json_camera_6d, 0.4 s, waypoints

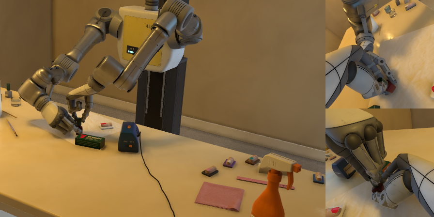R -309 75 1616, 74 57 36, 19 33 -92, 7, tips 16 35 134, 17 67 134, 7 48 67, -11 46 60. L -303 36 1605, -9 94 32, 97 15 -17, 1, tips 17 -39 133, 17 -63 135, 7 -49 68, -11 -47 60. Camera 637, 8 -94 -32
{"right": {"position": [-0.309, 0.075, 1.616], "rotation": [0.643, -0.754, -0.134, 0.193, 0.329, -0.924], "gripper": 0.007, "thumb": [0.016, 0.035, 0.134], "index": [0.017, 0.067, 0.134], "middle": [0.007, 0.048, 0.067], "ring": [-0.011, 0.046, 0.060]}, "left": {"position": [-0.303, 0.036, 1.605], "rotation": [0.210, -0.299, 0.931, 0.974, 0.147, -0.172], "gripper": 0.001, "thumb": [0.017, -0.039, 0.133], "index": [0.017, -0.063, 0.135], "middle": [0.007, -0.049, 0.068], "ring": [-0.011, -0.047, 0.060]}}

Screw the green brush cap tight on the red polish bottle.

{"right": {"position": [-0.308, 0.079, 1.617], "rotation": [0.643, -0.753, -0.139, 0.187, 0.331, -0.925], "gripper": 0.000, "thumb": [0.016, 0.068, 0.119], "index": [0.023, 0.034, 0.118], "middle": [0.007, 0.048, 0.067], "ring": [-0.011, 0.046, 0.060]}, "left": {"position": [-0.303, 0.036, 1.604], "rotation": [0.817, -0.125, 0.563, 0.571, 0.313, -0.759], "gripper": 0.000, "thumb": [0.021, -0.070, 0.119], "index": [0.023, -0.032, 0.119], "middle": [0.007, -0.048, 0.068], "ring": [-0.011, -0.047, 0.060]}}
